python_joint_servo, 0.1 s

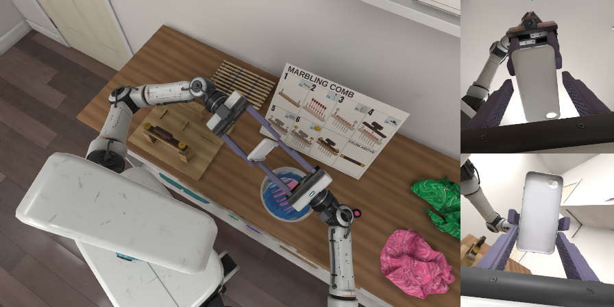R joints 55 46 -60 99 -6 54 -126, 422 -7 301, -16 94 30, 87 0 49, 69. L joints 53 52 -43 116 -41 44 -84, 407 12 328, 0 -100 0, 87 0 50, 88. Torso joints 297. Base. Camera 145 -154 993, 26 29 -92, 75 -66 0
right.servo_j([0.961, 0.801, -1.052, 1.732, -0.107, 0.940, -2.193])
right.gripper.move(0.069)
left.servo_j([0.930, 0.903, -0.747, 2.021, -0.716, 0.768, -1.468])
left.gripper.move(0.088)
torso.move(0.297)
base.move(0.000, 0.000, 0.000)

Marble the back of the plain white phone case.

right.servo_j([0.961, 0.800, -1.052, 1.733, -0.107, 0.939, -2.193])
right.gripper.move(0.066)
left.servo_j([0.903, 0.932, -0.711, 2.017, -0.683, 0.800, -1.493])
